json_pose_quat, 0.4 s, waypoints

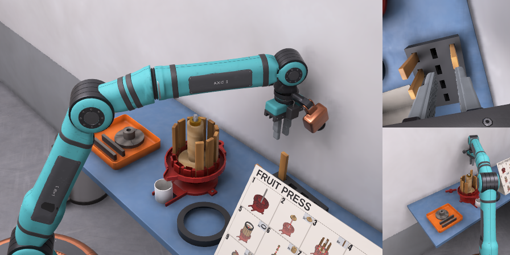R 835 -202 215, 0 1 -100, 98 22 0, 25. Camera 114 -1301 1165, 30 75 -59, 93 -37 0
{"arm": {"position": [0.835, -0.202, 0.215], "rotation": [0.003, -0.625, -0.781, -0.002], "gripper": 0.025}}

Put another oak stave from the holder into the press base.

{"arm": {"position": [0.852, -0.211, 0.146], "rotation": [0.001, -0.624, -0.781, -0.001]}}
